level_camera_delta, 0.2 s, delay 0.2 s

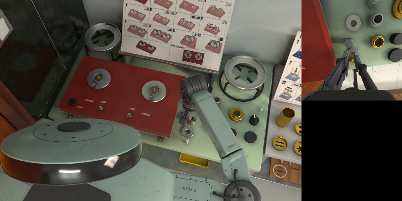R 97 1078 520, 0 100 -1, 89 0 -45, 15. Base. Camera 1918, -4 87 49, 100 5 0

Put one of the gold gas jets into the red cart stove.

R438475569501498500485 B500500500
